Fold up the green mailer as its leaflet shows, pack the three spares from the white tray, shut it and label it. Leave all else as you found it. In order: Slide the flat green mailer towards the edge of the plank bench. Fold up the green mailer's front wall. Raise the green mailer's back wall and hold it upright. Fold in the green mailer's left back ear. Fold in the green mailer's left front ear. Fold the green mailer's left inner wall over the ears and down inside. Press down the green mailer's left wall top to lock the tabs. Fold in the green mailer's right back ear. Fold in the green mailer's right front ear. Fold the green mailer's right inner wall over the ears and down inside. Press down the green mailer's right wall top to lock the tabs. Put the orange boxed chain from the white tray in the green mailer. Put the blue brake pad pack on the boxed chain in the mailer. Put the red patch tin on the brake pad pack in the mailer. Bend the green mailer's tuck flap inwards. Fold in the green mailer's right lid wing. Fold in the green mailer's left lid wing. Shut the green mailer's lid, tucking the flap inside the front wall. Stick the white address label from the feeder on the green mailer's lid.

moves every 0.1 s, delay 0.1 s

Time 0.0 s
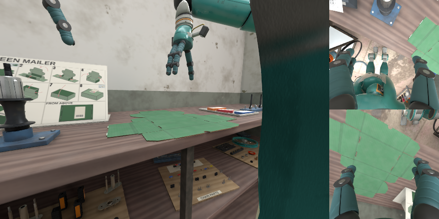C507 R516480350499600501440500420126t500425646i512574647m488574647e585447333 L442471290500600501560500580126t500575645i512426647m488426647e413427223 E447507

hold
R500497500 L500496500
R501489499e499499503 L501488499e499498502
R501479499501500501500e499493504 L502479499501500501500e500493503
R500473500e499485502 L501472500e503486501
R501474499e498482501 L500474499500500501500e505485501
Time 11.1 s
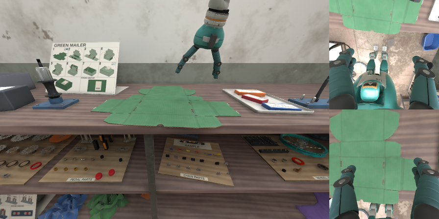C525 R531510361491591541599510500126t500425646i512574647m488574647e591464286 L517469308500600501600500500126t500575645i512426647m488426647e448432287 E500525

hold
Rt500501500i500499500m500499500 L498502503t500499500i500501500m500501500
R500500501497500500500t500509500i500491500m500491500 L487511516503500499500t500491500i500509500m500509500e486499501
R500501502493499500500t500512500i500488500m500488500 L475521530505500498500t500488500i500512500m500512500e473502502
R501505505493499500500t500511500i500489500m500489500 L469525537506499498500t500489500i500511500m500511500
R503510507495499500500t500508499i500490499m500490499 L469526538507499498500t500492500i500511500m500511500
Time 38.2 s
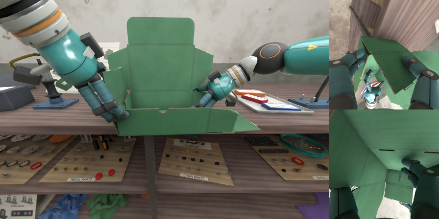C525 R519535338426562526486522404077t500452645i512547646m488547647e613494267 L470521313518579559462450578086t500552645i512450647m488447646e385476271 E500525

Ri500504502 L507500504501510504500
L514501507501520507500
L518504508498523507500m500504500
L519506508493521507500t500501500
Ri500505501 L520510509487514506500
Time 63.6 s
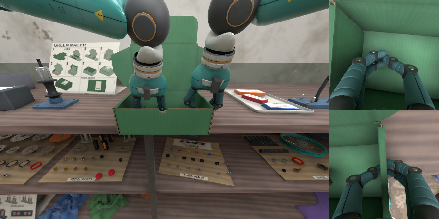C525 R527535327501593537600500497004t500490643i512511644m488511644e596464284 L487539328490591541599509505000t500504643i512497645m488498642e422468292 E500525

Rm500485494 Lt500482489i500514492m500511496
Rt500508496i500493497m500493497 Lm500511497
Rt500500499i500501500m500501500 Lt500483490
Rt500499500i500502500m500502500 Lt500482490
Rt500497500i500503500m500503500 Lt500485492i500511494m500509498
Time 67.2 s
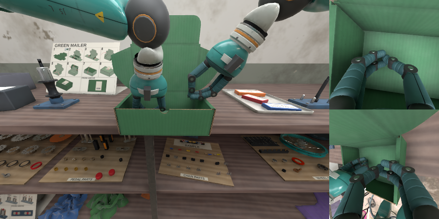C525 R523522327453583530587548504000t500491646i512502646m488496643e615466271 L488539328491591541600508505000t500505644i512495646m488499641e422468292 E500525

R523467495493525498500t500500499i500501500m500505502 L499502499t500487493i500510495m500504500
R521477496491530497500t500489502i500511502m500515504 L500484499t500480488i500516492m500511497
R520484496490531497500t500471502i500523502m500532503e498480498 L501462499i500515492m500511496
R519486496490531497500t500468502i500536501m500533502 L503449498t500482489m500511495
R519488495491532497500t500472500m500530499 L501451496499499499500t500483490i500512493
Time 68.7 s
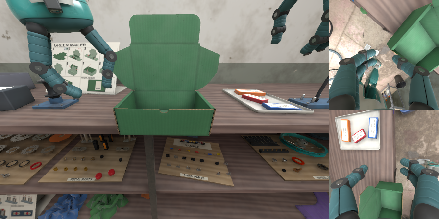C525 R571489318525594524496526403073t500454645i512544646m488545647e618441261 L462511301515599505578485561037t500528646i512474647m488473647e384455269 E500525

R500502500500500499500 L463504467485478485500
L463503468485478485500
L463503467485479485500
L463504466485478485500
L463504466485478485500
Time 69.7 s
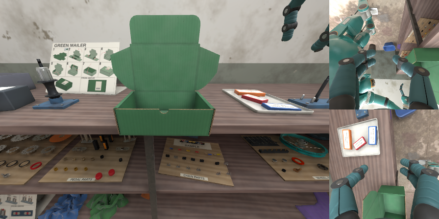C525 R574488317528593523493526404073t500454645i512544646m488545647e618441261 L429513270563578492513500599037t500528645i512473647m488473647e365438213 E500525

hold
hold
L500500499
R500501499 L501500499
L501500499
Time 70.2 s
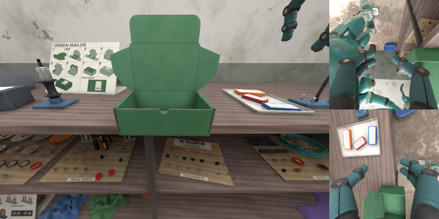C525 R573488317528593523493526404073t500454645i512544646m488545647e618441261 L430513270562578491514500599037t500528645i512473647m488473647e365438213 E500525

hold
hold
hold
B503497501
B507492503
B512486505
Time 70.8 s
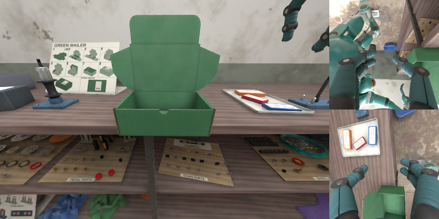C525 R573488317528593523493526404073t500454645i512544646m488545647e618441261 L430513270562578491514500599037t500528645i512473647m488473647e365438213 E500525

B517481506
L501500501 B521476507
B524472509
B527469510
B529467510
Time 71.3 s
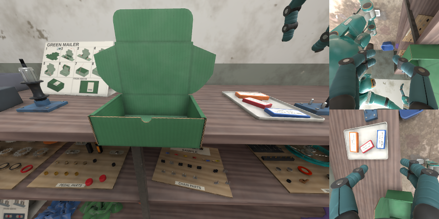C525 R574488317528593523493526404073t500454645i512544646m488545647e617441259 L430513270562578491514500599037t500528645i512473647m488473647e363438212 E500525

B531466511
B531465512
B531465512
R500500500 B530466511
B528468510
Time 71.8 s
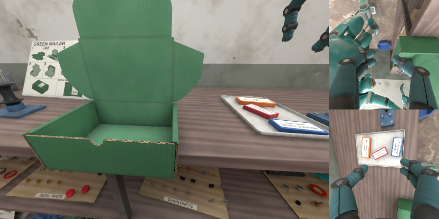C525 R573488317528593523493526404073t500454645i512544646m488545647e618441261 L430513270562578491514500599037t500528645i512473647m488473647e365438213 E500525

B525470509
B523474508
B519478507
B515483506
B510488504
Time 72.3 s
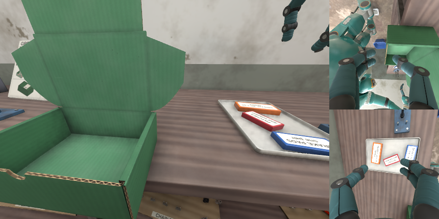C525 R573488317528593523493526404073t500454645i512544646m488545647e618441261 L430513270562578491514500599037t500528645i512473647m488473647e364438213 E500525

B506494502
hold
hold
hold
hold
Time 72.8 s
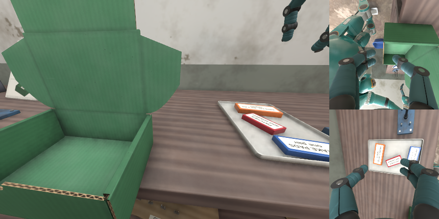C525 R573488317528593523493526404073t500454645i512544646m488545647e619441261 L430513270562578491514500599037t500528645i512473647m488473647e365438213 E500525

hold
hold
hold
R502506505499501502500t500502500i500498500m500498500 L505506500500498500500
R504513509498503504500t500504500i500497500 L513513500500497500500
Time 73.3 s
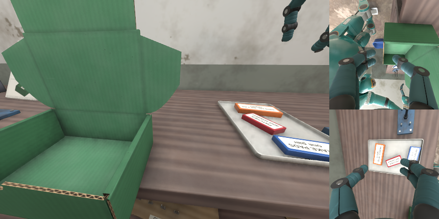C525 R574489317528593523493526404073t500454645i512544646m488545647e618441261 L430513270562578491514500599037t500528645i512473647m488473647e365438213 E500525

R505517511497503504500t500502500i500499500m500498500 L520522499500498500500
R505516512497503504500t500505500i500496500m500496500 L524529498t500496500i500504500m500505500
R505515512497503505500t500499500i500500501m500499500 L522527498t500495500i500505500m500506500
R505515511497503505500t500499500i500501500 L517521498t500495500i500505500
R505516511497503504500 L515517498t500495500i500505500m500506500
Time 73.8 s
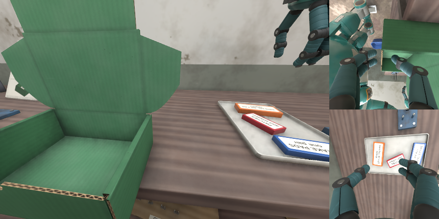C525 R576497323520597516485519403067t500458645i512541647m488541647e619445262 L441526269563578493511500599030t500524645i512477647m488478647e363445221 E500525

R505516511497503504500i500501500 L513516498t500495500i500505500m500506500
R505515511498502504500 L508510499t500495500i500505500m500506500
R505515511498503504500 Lt500495500i500505500m500506500
R505516511497503505500 Lt500495500i500505500m500506500
R505516510497503505500 Lt500495500i500505500m500506500
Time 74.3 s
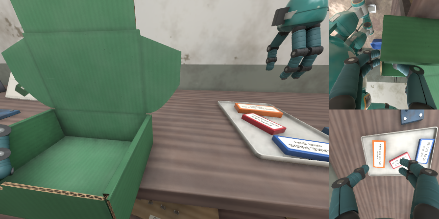C525 R579506329513599510479512403069t500457645i512543647m488542647e618449265 L445531269563578493511500599015t500517645i512484647m488486647e362450227 E500525

R505516511498503504500 Lt500495500i500505500m500506499
R505516511497503504500 L500500500t500495500i500505500m500506499
R505515511497503504500 Lt500495500i500505500m500506500
R505515512498503504500 Lt500495500i500505500m500505500
R505516511498503505500 Lt500501500i500505500m500500499
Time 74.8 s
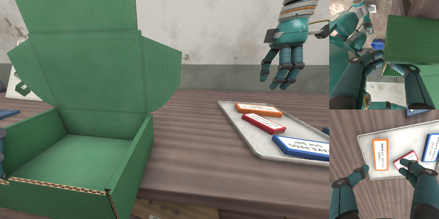C525 R581514335505600503472505404069t500457645i512543647m488542647e616454268 L445531269563578493511500599001t500510646i512491647m488492647e362450226 E500525

R504515510497503504500 L501501502t500496498i500503499m500505498
R503509507 L505501510500498500500t500486493i500508495m500512494
R501503502500500501500 L510500518500496500500t500478488i500514492m500518491
R500500500 L512500522500495500500t500477486i500516491m500520490
L512500522500495500500t500478487
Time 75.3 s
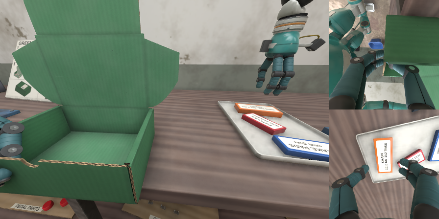C525 R583520339500600500469500405069t500457645i512543647m488542647e614458271 L448532274563578495507500600000t500508645i512493646m488494646e362453230 E500525

L512500522500495500500
L511500521500495500500i500516492
L507502513
L502504504
L500504500
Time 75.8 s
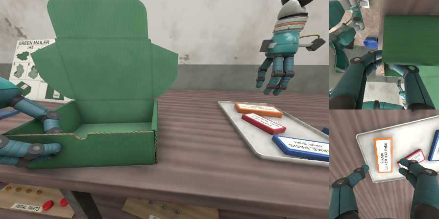C525 R582519339500600500469500405069t500457645i512543647m488542647e614458271 L453532284563578499500500600000t500507644i512493646m488494646e364459238 E500525

hold
hold
hold
R500520500m500501500
R500540500
R500543500e498515503
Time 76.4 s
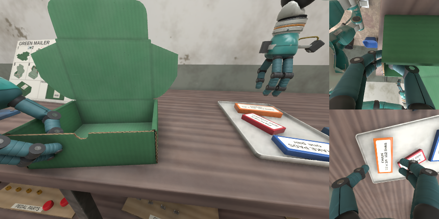C525 R582523339500600500469500405069t500457645i512543647m488542647e614460271 L453532284563577500500500600000t500507644i512493646m488494646e364459239 E500525

R500532501
R500521501
R500514500t500504500i500496500m500496500
R500506500t500505500i500495500m500495500
Rt500505500i500495500m500495500
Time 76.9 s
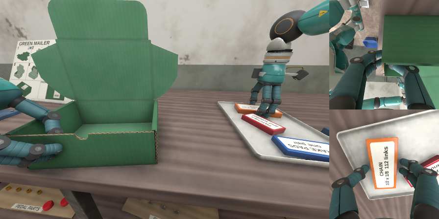C525 R582539339500600500469500405068t500457645i512542647m488542647e613466272 L453532284563577500500500600000t500507644i512493646m488494646e364459238 E500525

R500502501t500505500i500495500m500495500
Rt500505500i500495500m500495500
Rt500499500i500495500m500495500
Rt500499500i500495500m500495500
Ri500495500m500495500
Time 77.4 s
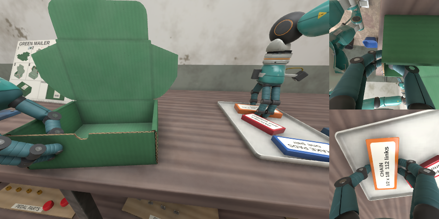C525 R582539339500600500469500405058t500462646i512537647m488537647e613466272 L453532284563577500500500600000t500507644i512493646m488494646e364460239 E500525

Ri500495500m500495500
Ri500495500m500495500
Ri500495500m500495500
Rt500503500i500498500m500498500
Rt500509499i500495499m500495499
Rt500514497i500491498m500491498
Rt500514497i500490498m500490498
Rt500514497i500488498m500489498
Rm500488498
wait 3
R500500501
R500495501
R500487501
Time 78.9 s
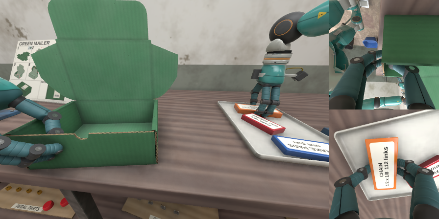C525 R582539339500600500469500405053t500464645i512533646m488534646e613466272 L453532284563577500500500600000t500507644i512493646m488494646e364459238 E500525

R500472501
R500460501
R500455501
R499458500
R500474500
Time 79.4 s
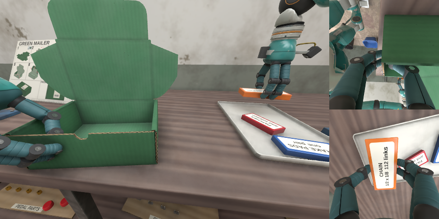C525 R582522339500600501469501405052t500464645i512533646m488534646e614460271 L453532284563578500500500600000t500507644i512493646m488494646e364459238 E500525

R500491501
hold
hold
R480498489500497500500
R460497478500493500500
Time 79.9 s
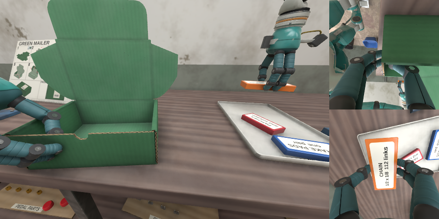C525 R582517338500600500470500405052t500464645i512533646m488533646e614457271 L453532284563578500500500600000t500507644i512493646m488494646e364459238 E500525

R452496474500492500500 Lt500479489i500517492
R452497474499492500500
R452497474499492500500e490495508
R453497474500492501500e488495510
R453497474500492501500e485497512
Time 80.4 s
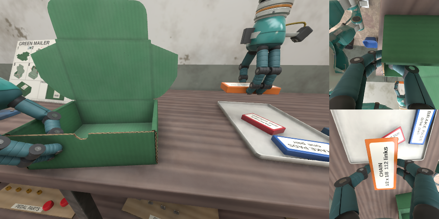C525 R556515324501600501485501401052t500464645i512533646m488533646e611455273 L453532284563578500500500600000t500507644i512493646m488494646e364459238 E500525

R453497474499492500500
R453495475499492500500
R453497475499492500500
R452497476500493501500
R451497478500493501500
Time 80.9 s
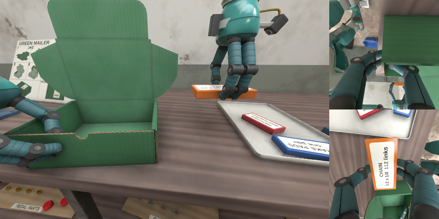C525 R530514310501600500500500400052t500464645i512533646m488533646e600454281 L453532284563578500500500600000t500507645i512493646m488494646e364459238 E500525

R450498485500495500500
R448499491e455497517
R447499496
R446499499500499501500
R447500499
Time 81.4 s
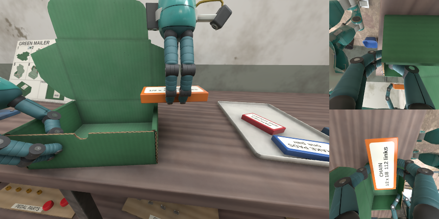C525 R504513304501600500505500400052t500464645i512533646m488533646e578454290 L453532284563578500500500600000t500507645i512493646m488494646e364459238 E500525

R447499499
R447499500
R448502500
R455512501
R465520503
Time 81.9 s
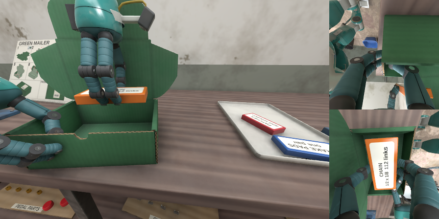C525 R472514303500600500506500400052t500464645i512533646m488533646e549455292 L453532284563578500500500600000t500507645i512493646m488494646e364459238 E500525

R481515503
hold
R500500501
hold
R500502500
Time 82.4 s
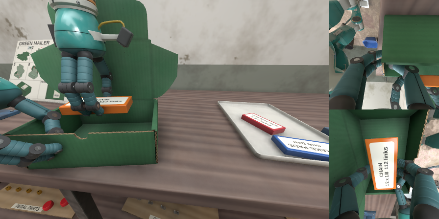C525 R465520304500600500506500400052t500464645i512533646m488533646e539458291 L453532284563578500500500600000t500507645i512493646m488494646e364459238 E500525

R502514499
R503528498
R502534497
R502533498
R501527499
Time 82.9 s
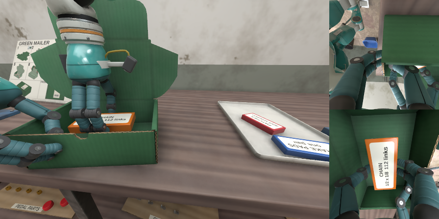C525 R466532303500600500506500400052t500464645i512533646m488533646e540464291 L453532284563577500500500600000t500507645i512493646m488494646e364459238 E500525

R501519500
R500510500
R500505500t500510499i500492499m500492499
R500502500t500503500i500497500m500497500
Rt500499500i500501500m500501500
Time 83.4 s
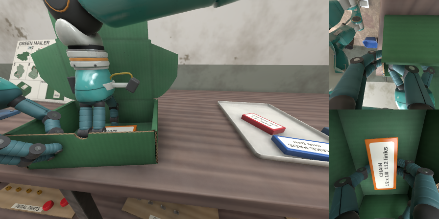C525 R466539303500600500506500400053t500463645i512533646m488533646e540469291 L453532284563578500500500600000t500507645i512493646m488494646e364459238 E500525

Rt500498500i500502500m500502500
Rt500498500i500504500m500504500
Rt500497500i500505500m500505500
Rt500496500i500508500m500507500
Rt500495500i500508500m500508500
Ri500507501
Rt500498500i500506501m500505501
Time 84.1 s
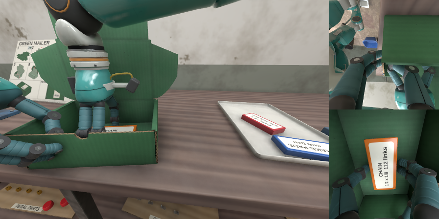C525 R466540303500600500506500400065t500457645i512540646m488540646e540469291 L453532284563577500500500600000t500507645i512493646m488494646e364459238 E500525

Rt500501500
Rt500502500m500499500
R500499500i500503500
R500487500
R500472501i500500499m500499500
R501457500i500497500m500499500
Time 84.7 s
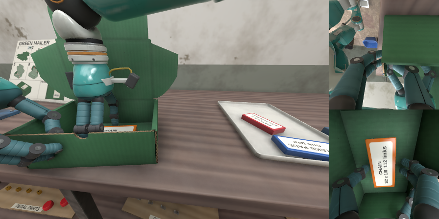C525 R466535302500600500506500400069t500457645i512545647m488543646e540468291 L453532284563577500500500600000t500507645i512493646m488494646e364459238 E500525

R505452497
R520459497
R537471499
R549485501
R553495502
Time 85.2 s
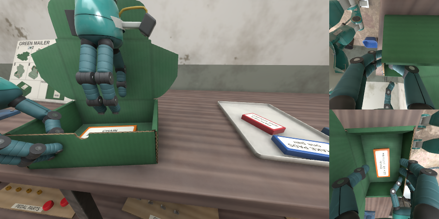C525 R478515302500600501506501400068t500457645i512542647m488542646e550456292 L453532284563577500500500600000t500507645i512493646m488494646e364459238 E500525

R554500502
R554501502499501499500
R554501501
R554501501499503499500
R553501500499511500500
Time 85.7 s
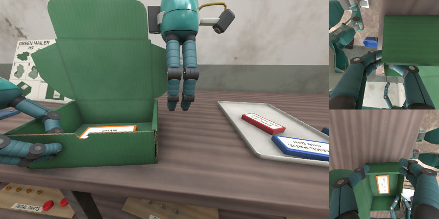C525 R508515302500600501505501400067t500457645i512542647m488542647e579455290 L453532284563577500500500600000t500507645i512493646m488494646e364459238 E500525

R551502498500518500500e546494479
R544502496500523499500
R537502495500526499500
R531503494499527499500
R529503495499527500500
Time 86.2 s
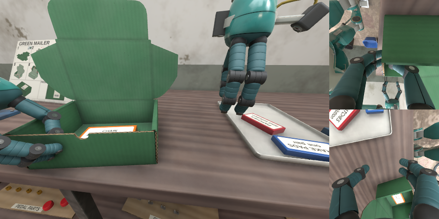C525 R532516300500600501466501406067t500457645i512542647m488542647e602453279 L453532284563577500500500600000t500507645i512493646m488494646e364459238 E500525

R528503495500527500500
R528503495500526499500t500496500i500504500m500504500
R527503495500526499500t500487500i500513500m500512500
R527503495500527500500t500481500i500520500m500520500
R528503495500527500500t500482500i500520500m500519500
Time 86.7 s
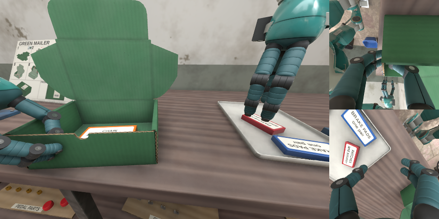C525 R548517297500600501424501434083t500450646i512549647m488549647e615452269 L453532284563577500500500600000t500507645i512493646m488494646e364459238 E500525

R528502494500526500500t500488500m500514500
R528502495499527500500t500491500
R527503495499527500500
R527503495500526499500
R528503494500526499500t500501500e512492476
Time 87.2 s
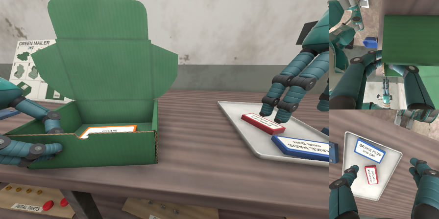C525 R563519294500600500402500480118t500432646i512566647m488567647e625451256 L453532284563577500500500600000t500507645i512493646m488494646e364459238 E500525

R528502495500527500500t500501500
R526502495500525500500
R516503496500515500500
R505501499500505500500
hold
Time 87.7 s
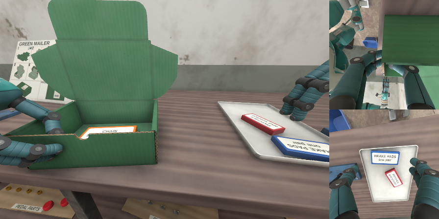C525 R575520291500600501402500519117t500432646i512566647m488567647e631448243 L453532284563578500500500600000t500507645i512493646m488494646e364460238 E500525

hold
hold
R498521502500503500500
R497540504500506500500t500504501i500498501m500497501
R499542503500505499500t500500499i500501500m500501500
